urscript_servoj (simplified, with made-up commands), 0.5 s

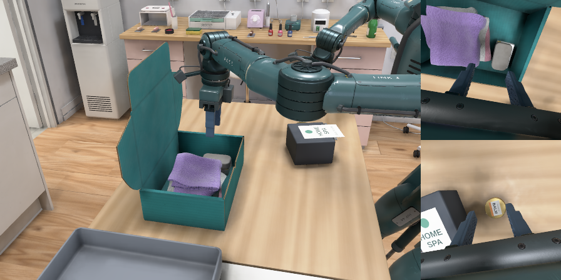R joints 101 78 -115 140 -112 69 -124, 341 -265 900, 26 7 -96, 16 -99 -3, 52. L joints 92 12 -90 65 89 -89 52, 567 48 961, 6 0 -100, -2 -100 0, 54. Torso joints 379. Base. Camera 368 877 1411, 21 -84 -50, -97 -22 -3
right: servoj([1.7541, 1.3660, -2.0031, 2.4359, -1.9505, 1.1998, -2.1585])
right: rq_move(135)
left: servoj([1.6005, 0.2112, -1.5709, 1.1322, 1.5470, -1.5536, 0.9009])
left: rq_move(129)
set_torso([0.379])
set_base([0.000, 0.000, 0.0000])

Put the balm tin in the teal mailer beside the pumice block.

right: servoj([1.6704, 1.3587, -2.0511, 2.4250, -2.0892, 1.1497, -2.1376])
right: rq_move(88)
left: servoj([1.6530, 0.4669, -1.5753, 1.4033, 1.5109, -1.4976, 0.8385])
set_torso([0.376])
set_base([0.000, 0.000, -0.0001])
